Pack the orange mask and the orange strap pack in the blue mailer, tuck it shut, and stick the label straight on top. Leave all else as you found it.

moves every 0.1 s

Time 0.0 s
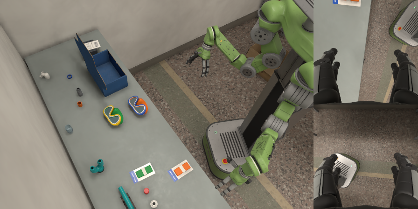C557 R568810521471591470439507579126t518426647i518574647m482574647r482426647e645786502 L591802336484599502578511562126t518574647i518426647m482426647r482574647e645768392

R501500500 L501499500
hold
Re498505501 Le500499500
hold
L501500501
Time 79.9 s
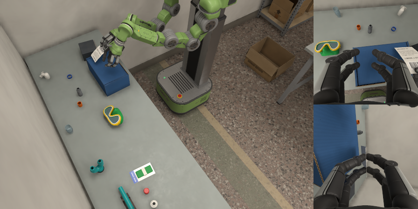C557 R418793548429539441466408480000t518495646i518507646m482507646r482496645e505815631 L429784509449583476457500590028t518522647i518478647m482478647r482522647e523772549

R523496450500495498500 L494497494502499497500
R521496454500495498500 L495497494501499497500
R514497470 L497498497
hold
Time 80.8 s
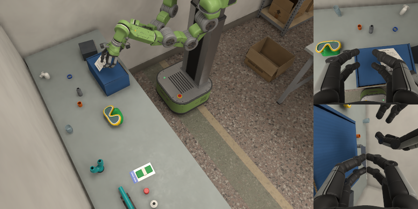C557 R425792532433540437466409478000t518495646i518507646m482507646r482496645e504811622 L427783507452585477456500590028t518522647i518478647m482478647r482522647e520767547

R499500501m500484492r500512494 L501500501
hold
hold
R501499501
hold
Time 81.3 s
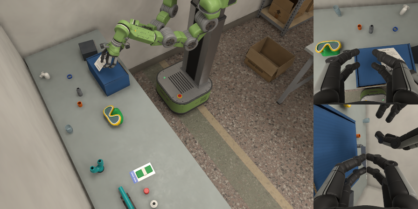C557 R425792532433540437466409478000t518495646i518507646m482507646r482496645e504811622 L427783507452585477456500590028t518522647i518478647m482478647r482522647e520767547

R502506501 L493503509501500498500
R503518501 L478511523503499495500
R504525503 L467518534504500493500
R506524506 L463522538504500492500e467481512
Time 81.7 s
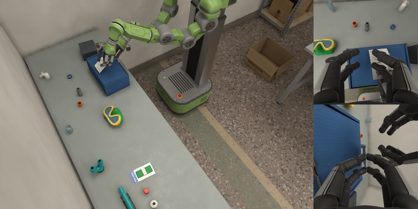C557 R426798532433541437466409478000t518495646i518507646m482507646r482496645e506814624 L419788514458588479456500590028t518522647i518478647m482478647r482522647e514762549

R509518507 L470530531504500492500e470490509
R511516507e505505506 L482541519504500493500e478502504
R509511505 L493539508503500495500
R505505502500500501500 L499522503
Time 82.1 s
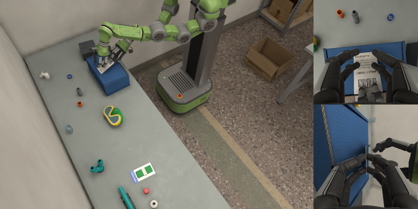C557 R429805535433540437466409478000t518495646i518507646m482507646r482496645e510818629 L411803523468593484456500590028t518522647i518478647m482478647r482522647e504761552

L501505501500500500500
L502499500
R501499501i500484492r500511495
L501504500
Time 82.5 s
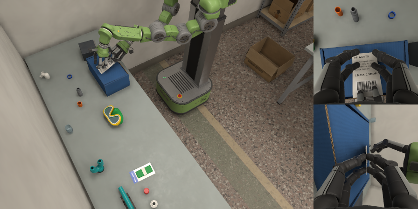C557 R429805535433540437466409478000t518495646i518507646m482507646r482496645e510818629 L411804523468593484456500590028t518522647i518478647m482478647r482522647e504761552

L500512499
L501517499
L501515500
L501512501
